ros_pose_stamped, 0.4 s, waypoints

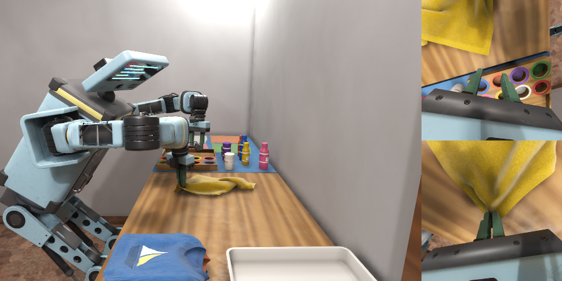R 458 -100 41, 5 5 -100, 76 -65 1, 6. L 511 131 135, -4 -8 -100, -87 49 0, 41. Base. Camera 540 -1166 455, 3 98 -22, 100 -2 2
right_pose: {position: {x: 0.4584, y: -0.1000, z: 0.0415}, orientation: {x: -0.908, y: -0.416, z: -0.034, w: 0.013}}
right_gripper: {position: 0.0059}
left_pose: {position: {x: 0.5109, y: 0.1309, z: 0.1354}, orientation: {x: 0.506, y: -0.862, z: 0.023, w: 0.036}}
left_gripper: {position: 0.0410}
base: {forward: 0.0000, left: 0.0000, turn_left: 0.000}

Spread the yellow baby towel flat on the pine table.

right_pose: {position: {x: 0.4584, y: -0.0993, z: 0.0414}, orientation: {x: -0.908, y: -0.417, z: -0.034, w: 0.013}}
right_gripper: {position: 0.0073}
left_pose: {position: {x: 0.5202, y: 0.1007, z: 0.0954}, orientation: {x: 0.506, y: -0.862, z: 0.024, w: 0.036}}
base: {forward: 0.0001, left: 0.0002, turn_left: 0.000}
